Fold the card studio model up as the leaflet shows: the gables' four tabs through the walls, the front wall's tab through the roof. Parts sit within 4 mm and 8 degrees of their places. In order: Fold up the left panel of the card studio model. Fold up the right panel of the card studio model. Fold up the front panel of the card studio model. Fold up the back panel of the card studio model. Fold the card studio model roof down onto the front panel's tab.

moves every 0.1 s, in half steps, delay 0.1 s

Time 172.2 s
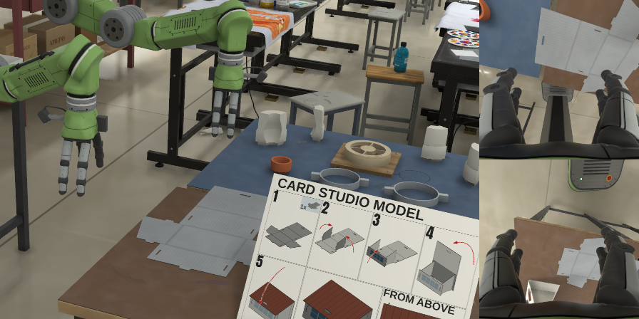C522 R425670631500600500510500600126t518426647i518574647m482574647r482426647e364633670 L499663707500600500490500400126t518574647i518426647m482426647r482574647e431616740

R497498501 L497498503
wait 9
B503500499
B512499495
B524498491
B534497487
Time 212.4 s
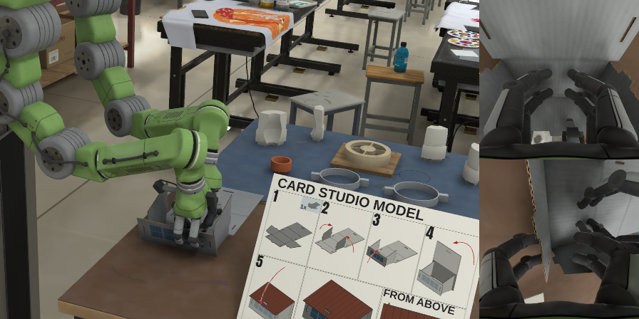C522 R488707646512593535530463588040t518472631i518528630m482528631r482471631e412668654 L484713664490594468594499467022t518520647i518481647m482482647r482518647e436674735

R506502519502500501500r500502499e499496504 Le493510508
R505502516
R503502516t500502500r500501500 Li500488504
R503504516r500502500 Lt500498499
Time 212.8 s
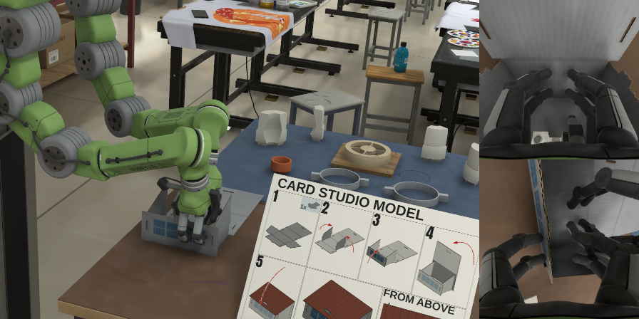C522 R489707648512593535531463588042t518470631i518528630m482528631r482471630e412667654 L484713664490594468595499467022t518519647i518481647m482482647r482518647e436674735

Rt500504500 Lt500497499
Rt500505500r500504500 L492524506
Rt500506500
Rt500507500r500505500 Li500488505
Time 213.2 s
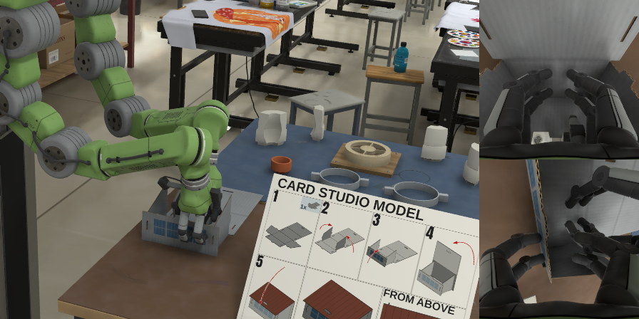C522 R489707649512593534530463588043t518469631i518528630m482528631r482470630e412667654 L484713664490594468595500467020t518518646i518482646m482482647r482518647e436674735

hold
Rt500508500r500506500
R499504508t500508500
R492500493t500509499
R487488477500498500500 L494520504
R489458475492494499500 L494502504
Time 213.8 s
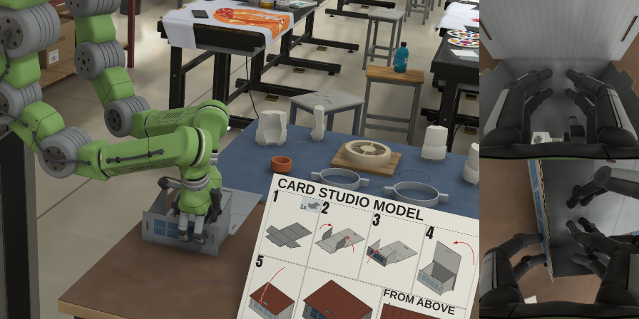C522 R489707648512593535530463588039t518473632i518528630m482528631r482473631e412667654 L484713664489594468595500467020t518518646i518482646m482482647r482518647e436674735

R497434484484486499500t500498500r500498500 L496482511
R503442492484470491500t500495500r500497500 L508468547494500500500t500501500
R507462498489454482500t500495501 L523464583489500503500i500502499
R509480503495442477500t500497500r500498500 L532468601488498504500i500509496
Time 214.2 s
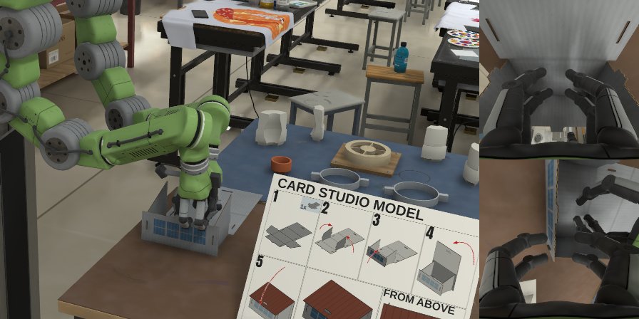C522 R488697644511595529518470594036t518476630i518528630m482528631r482474631e413661654 L485710668489594467595500467030t518517646i518471651m482482647r482518647e436674737

R513488504496438473500t500498500 L540474602488498504500i500511496
R515492501498436474500 L549482601490500505500
R515492501498436474500 L554486596488500504500t500503501i500501499m500497500r500503500
R515494499499436472500 L557488595488500504500t500509500i500493499m500491500r500509500
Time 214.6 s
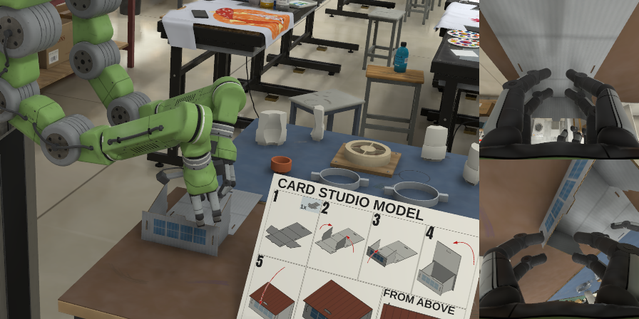C522 R491694644515594532470473592040t518472630i518528630m482528631r482472631e414659653 L493704689486590459595500468021t518518646i518480647m482482647r482518647e436675747

R513494500499436472500 L558490597488500504500t500510501i500491500m500490500r500510500
R512492502499436472500 L556490597488500504500t500507500
R512492502499436472500 L554492596488500504500i500496500
R515492501497436472500 L552498597491500503500
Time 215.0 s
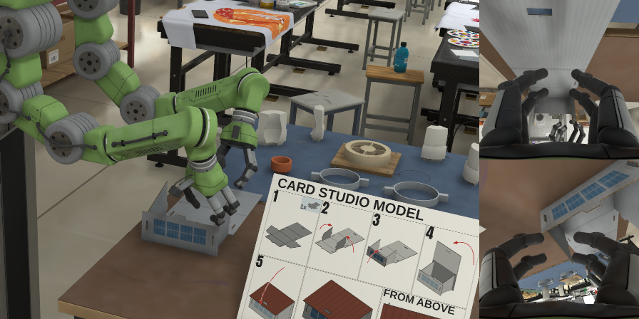C522 R495693644516591539427484567040t518472630i518528630m482528631r482472631e417657651 L505702709483585450595500468037t518527647i518474647m482473647r482527647e443672754

R514496503498440474500 L546508597491500503500
R511518512499462483500 L539518599491500503500
R507544523 L532522595493500502500
R506552527 L518514561
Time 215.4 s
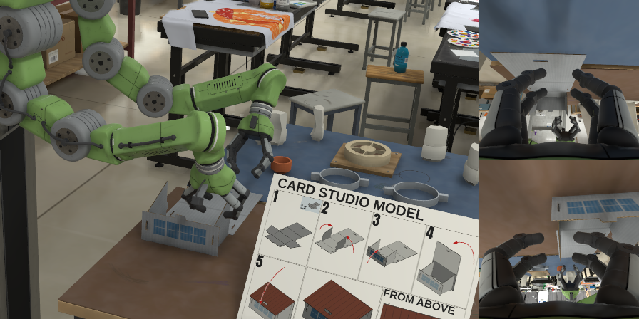C522 R498693646515588545405499532040t518472630i518528630m482528631r482472631e420655649 L515703730481580443595500468039t518528647i518472647m482472647r482528647e451667762

R506544525t500503500i500497500m500497500r500503500
R503534518t500506500i500495500m500495500r500505500 L497498501
R501524511m500495500r500505500
Ri500495500m500495500r500505500 L499498497500500500500
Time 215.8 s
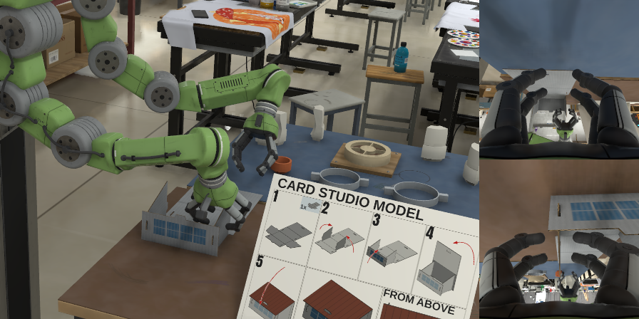C522 R499703651515588544405500532035t518474630i518526630m482526631r482474631e419660651 L518705738480579442595500468039t518528647i518472647m482472647r482528647e454666765

Ri500495500m500495500r500505500
Rt500501500i500495500m500495500r500505500
R497500501t500502500i500495500m500495500r500505500
Rt500503500i500495500m500495500r500505500 L496498501
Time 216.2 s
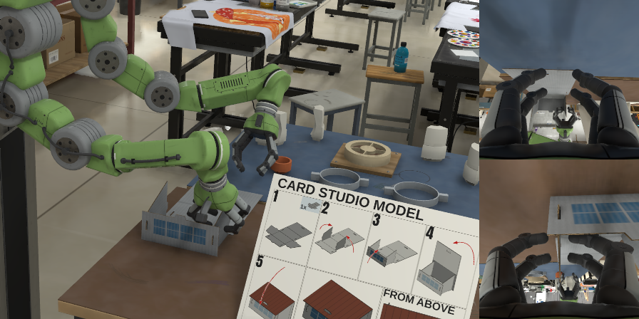C522 R500704651515588544405500532026t518478630i518520630m482520631r482480631e419661651 L518705737480579442595500468039t518528647i518472647m482472647r482528647e454666765

Rt500504500i500495500m500495500r500505500
Rt500504500i500495500m500495500r500505500
R498498499t500504500i500495500m500495500r500505500
R498490499t500504500i500495500m500495500r500505500
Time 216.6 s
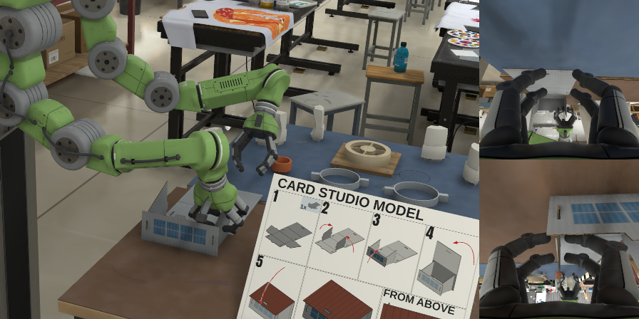C522 R500704652515588544405500532017t518482630i518515630m482514631r482486631e419661652 L518705737480579442595500468039t518528647i518472647m482472647r482528647e454666765

R497478497503500499500t500504500i500495500m500495500r500505500e503488497
R497464495507500498500t500504500i500495500m500495500r500505500e504480493 Le502498501
R496454494509498497500t500504500i500495500m500495500r500505500
R496448494509498497500t500504500i500495500m500495500r500505500
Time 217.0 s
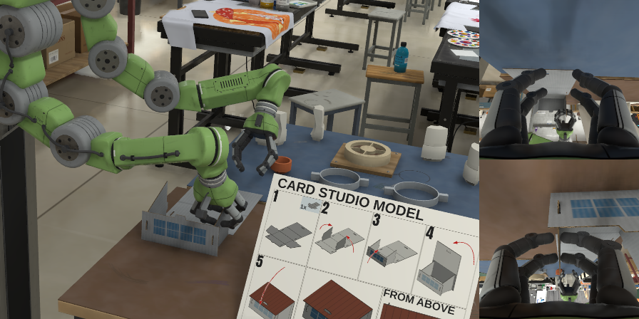C522 R500700651516587546405500532006t518487631i518509630m482509631r482491631e419659651 L518705737480579442595500468039t518528647i518472647m482472647r482528647e454665765

R496448494509500497500t500505500
R497458497507500498500t500505500
R497472497505500497500t500505500
R499486497t500502499i500496498m500495497r500505497
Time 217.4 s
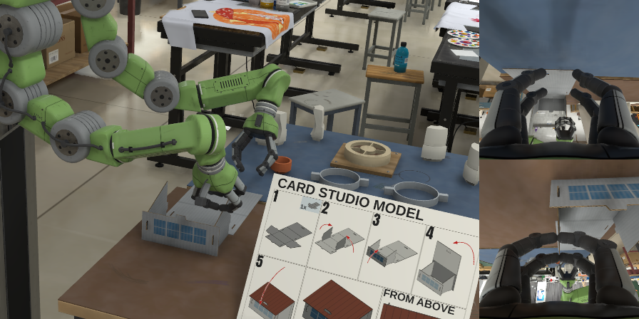C522 R499689650517584552405500532000t518492631i518505631m482506632r482493632e420655649 L518705737480579442595500468039t518528647i518472647m482472647r482528647e454665765

Rt500502498i500495498m500494497r500506497
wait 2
Ri500496498m500495497
Rr500505497
R496498501i500497498m500496497
Rt500502499r500504497
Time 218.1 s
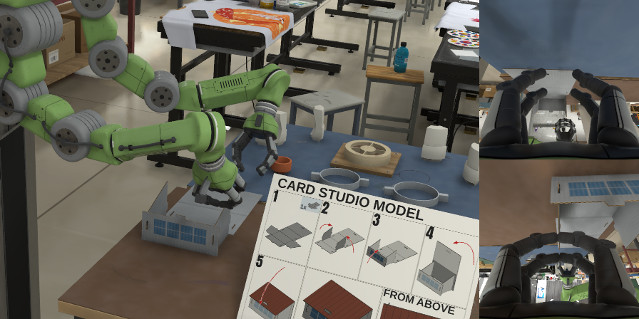C522 R499688650518583553405500532000t518492631i518505631m482506632r482494632e420655649 L518705737480579442595500468039t518528647i518472647m482472647r482528647e454665765

hold
Rt500501498m500496497
hold
Rm500497498r500503498
Rt500498500i500502499m500502499r500498499
R496500499t500492501i500511500m500510500r500490500 L496500501
R494506492495500503500t500488501i500516501m500515500r500485500
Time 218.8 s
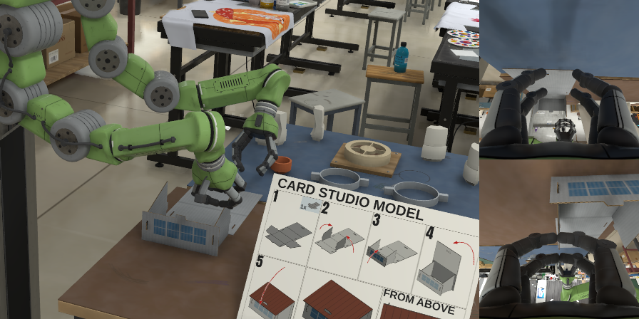C522 R499688650518583553405500532000t518490630i518505630m482507631r482493630e420655649 L518705737480579442595500468039t518528647i518472647m482472647r482528647e454665765

R493514483490500505500
R492518480486500504500i500509500
R493520483486500504500
R496528499i500501500m500501500r500499500
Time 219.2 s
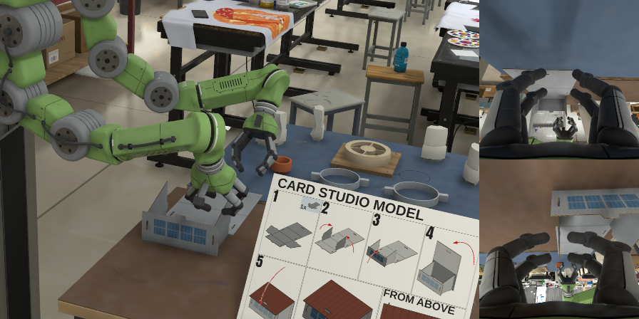C522 R498692646516587546405500532024t518479631i518520631m482521631r482479631e420655649 L517706737480579442595500468039t518528647i518472647m482472647r482528647e453666765

R502538513
R505544523m500499500r500501500
R507542523t500504500i500497500m500497500r500503500
R504534518t500506500i500495500m500495500r500505500
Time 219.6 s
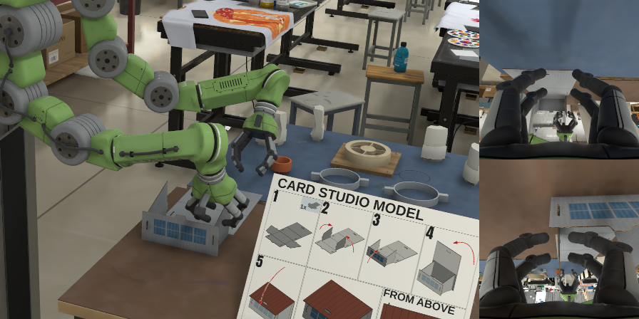C522 R499701650515588545405500532024t518480631i518520631m482520631r482480631e419659651 L517706737480579442595500468039t518528647i518472647m482472647r482528647e453666765

R500522513i500495500m500495500r500505500
R498510506i500495500m500495500r500505500
Rt500502500i500495500m500495500r500505500
Rt500503500i500495500m500495500r500505500
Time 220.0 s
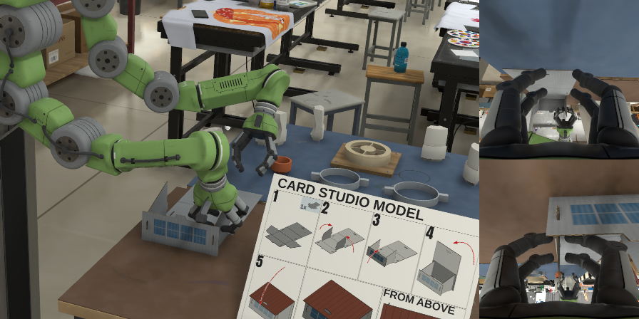C522 R499704651515588545405500532014t518485631i518515631m482515631r482485631e419660651 L517706737480579442595500468039t518528647i518472647m482472647r482528647e453666765

Ri500495500m500495500r500505500
Rt500504500i500494500m500495500r500505500
Rt500504500i500494500m500495500r500505500
Rt500504500i500494500m500494500r500505500
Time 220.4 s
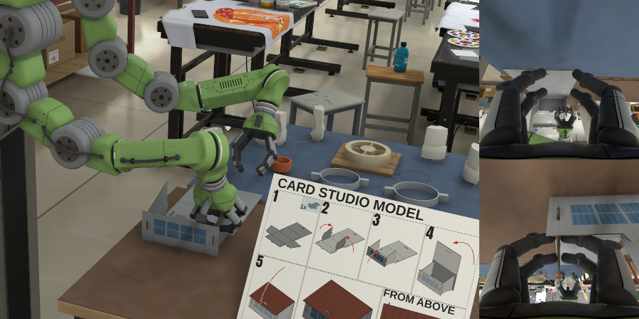C522 R499704651515588545405500532004t518489631i518509631m482510631r482490631e419660651 L517706737480579442595500468039t518528647i518472647m482472647r482528647e453666765

Rt500505499r500505499
R498490499t500505499i500500499m500499499r500500499
R498480499503498499500t500503497i500493495m500493496r500507496
R497464497507498498500t500511491i500481485m500481486r500519486
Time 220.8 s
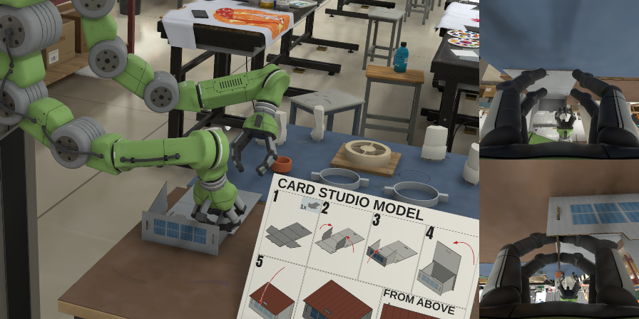C522 R499703651515588545405500532000t518493632i518507632m482507632r482492631e419660651 L517706737480579442595500468039t518528647i518472647m482472647r482528647e453666765

R496452494509500497500t500516485i500471475m500473476r500528477
R496446492509500497500t500518485i500471474m500471474r500529474
R496448494509500497500
R497458497507500498500
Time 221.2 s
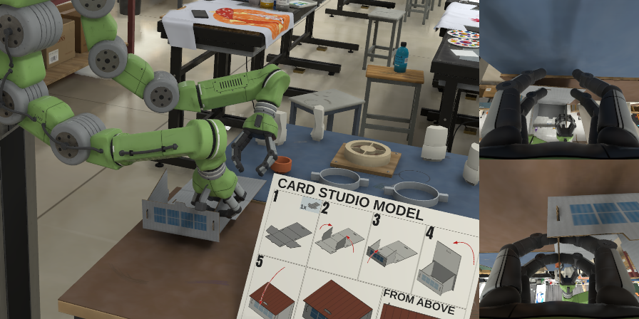C522 R499693650517585550405500531000t518493630i518506630m482506630r482493630e420657650 L517706737480579442595500468039t518528647i518472647m482472647r482528647e453666765

R497474497504500499500
R499486497
R498494499
hold
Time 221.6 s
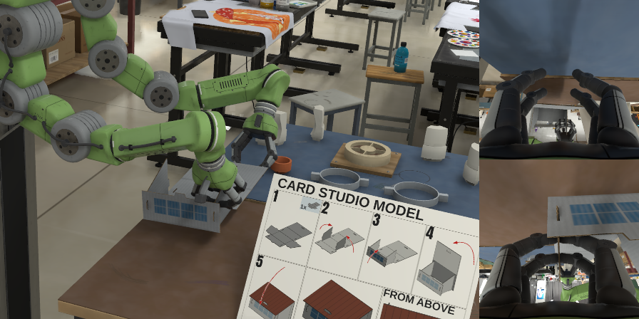C522 R499688650517583552405500532000t518493630i518506630m482506630r482493630e420655649 L517706737480579442595500468039t518528647i518472647m482472647r482528647e453666765

hold
L489508475
L482518452
L481512449
R498500499 L485492461
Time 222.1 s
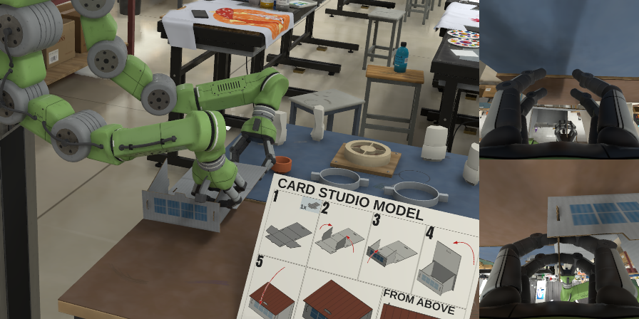C522 R499688650517583552405500532000t518493630i518506630m482506630r482493630e420655649 L515708731480579442595500468039t518528647i518472647m482472647r482528647e451669762

R497508501 L490464480
R499518504497500501500 L492440491
R498530506495500503500 L494428487
R498538506493500502500 L490432478
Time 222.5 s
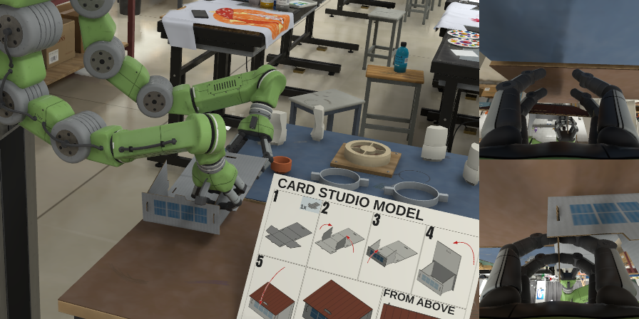C522 R499691650517584552405499531000t518493630i518506630m482506630r482493630e420656649 L514699727481579442595500469039t518528647i518472647m482472647r482528647e450666761

R501544504491500501500 L485438461502500501500
R501544504491500501500 L480446447503500499500
R499536504491500501500 L476458433503500499500
R499528504 L471472421504500499500
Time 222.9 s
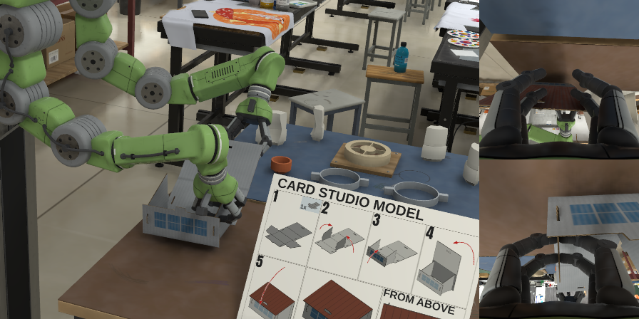C522 R499700651515586548405499531000t518493630i518506630m482506630r482493630e420659650 L511688719481580443595500469039t518528647i518472647m482472647r482528647e449661758

R499520504496500501500 L467486409507500498500
R499510502 L465500402507500498500
R498504499 L465514402509500497500
R498500499498502499500 L467526409512500496500
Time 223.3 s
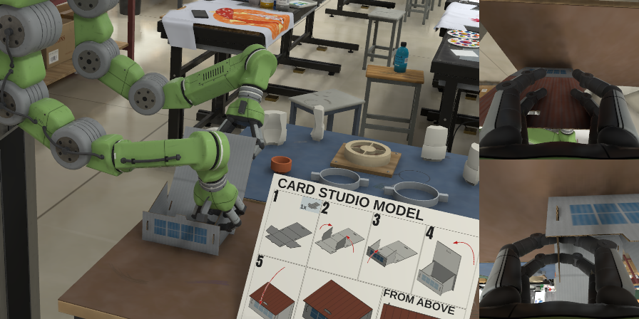C522 R500704651514588545405500531000t518493630i518506630m482506630r482493630e419660651 L504686698483584448595500469039t518528647i518472647m482472647r482528647e447665748

L469538422515500494500
L473544434519500494500
L480546451521500492500
L485542463520500490500
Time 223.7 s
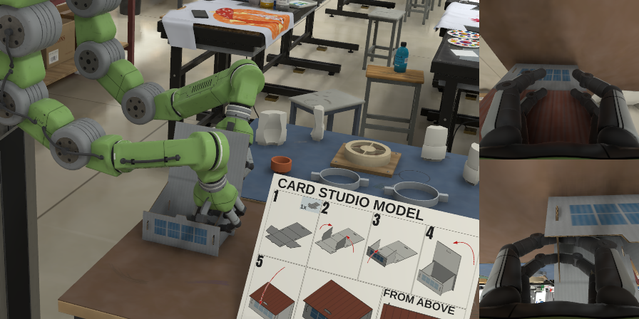C522 R499704651515588545405500532000t518493630i518506630m482506630r482493630e419661651 L499693683485589457595501468039t518528647i518472647m482472647r482528647e445667742

L488534473518500491500
Ri500471475m500471473 L490522480515500494500
L492512485509500497500
L494506487505500497500
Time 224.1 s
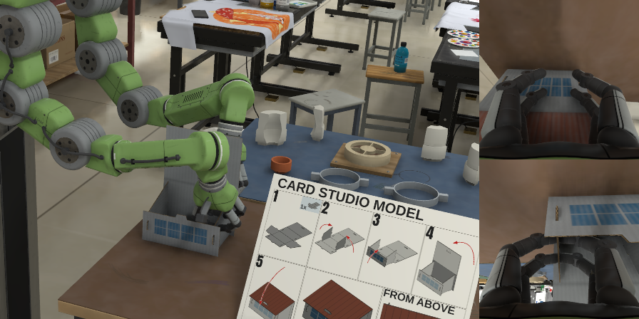C522 R499704651515588545405500532000t518493630i518506630m482506630r482493630e419661651 L497701677490595470595500468039t518528647i518472647m482472647r482528647e443667736

L494504487
L492504487m500501500
hold
Lr500503501
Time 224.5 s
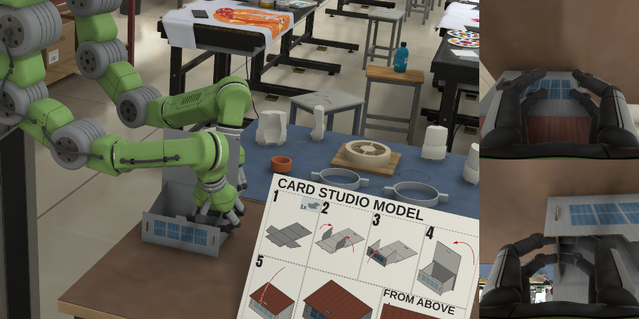C522 R499704650515588544405501531000t518493630i518505630m482506630r482493630e419660651 L497702675492596473595499469039t518528647i518472647m482471647r482526645e443667735

hold
Lr500504502
Lm500502499
hold
L495500496r500505502
L498490506m500502500
L503472516r500505502
L503440516502502501500r500505502
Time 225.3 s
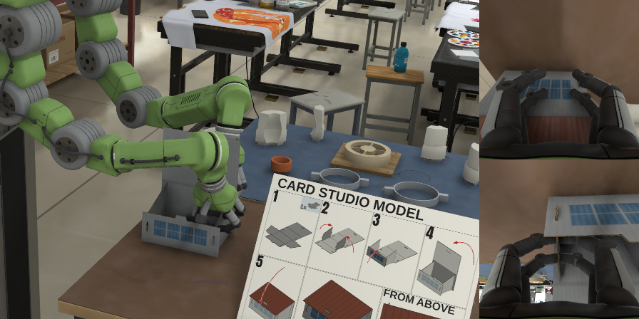C522 R499704650515588544405500531000t518493630i518506630m482506630r482492630e419660651 L497701675491596473595500469039t518528647i518472647m482473646r482527646e443667735

L501412511504500499500r500502501
L498400499504500499500m500499500r500498499
L494404487504500499500
R497500501 L490438473504502499500r500497499
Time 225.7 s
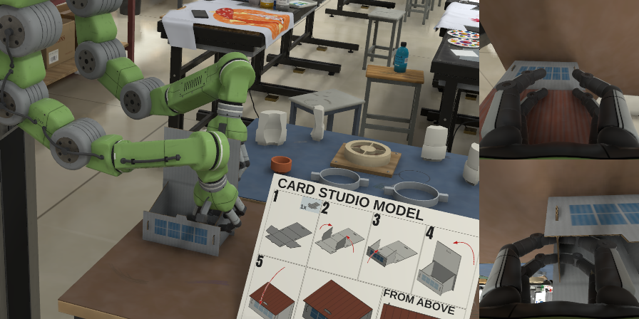C522 R500704651515588545405500532000t518493630i518506631m482506630r482492630e419661651 L498685677492596475595500469039t518528647i518472647m482473646r482531648e446658733

L485476463504502499500
L485500463504500499500r500499500
L485508468505500497500r500498500
L487510475
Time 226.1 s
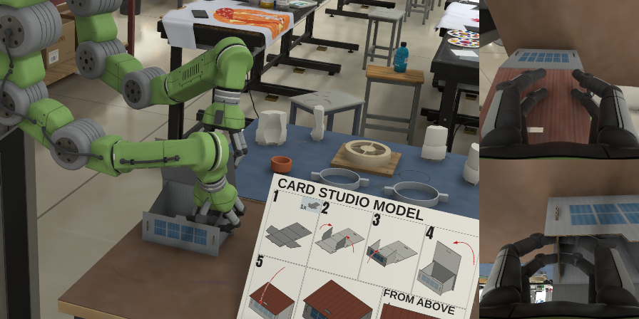C522 R499704651515588545405500532000t518493630i518505631m482506630r482492630e419661651 L495678670492597478595500469039t518528647i518472647m482472646r482529647e447652728

L491508482503500499500
L494506492
hold
L502492513498502499500
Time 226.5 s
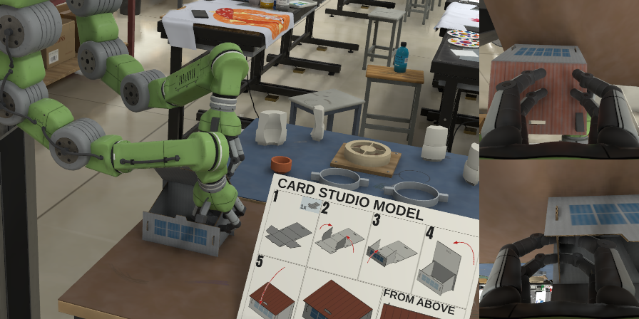C522 R499705651515588545405500532000t518493630i518506631m482506630r482492630e419661651 L494680666493598481595500469039t518528647i518472647m482472646r482528647e447652725

Rt500514490i500477482m500476481r500524482 L506484527496500501500r500500499
Rt500505497i500491495m500491495r500510495 L508484532495500503500
Rt500499500i500500501m500500501r500501500 L509490530495500503500
R498494499t500499500i500501500m500501500r500499500 L506494521
